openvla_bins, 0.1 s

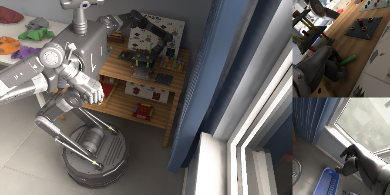R -206 12 816, -8 71 70, 98 16 -6, 23, tips 15 20 125, 15 73 125, 7 44 74, -10 40 66, -22 39 59. L 41 -306 1737, -18 62 76, 73 -43 52, 12, tips 18 -27 106, 18 -66 108, 7 -43 74, -10 -40 66, -21 -39 60. Base. Camera 1757, 8 -71 -70

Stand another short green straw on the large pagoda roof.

128 128 128 128 128 128 62 128 128 128 128 128 128 128 128 128 128 128 128 128 128 128 128 129 129 128 128 128 34 128 128 128 128 128 128 128 128 128 128 128 128 128 128 128 128 128 128
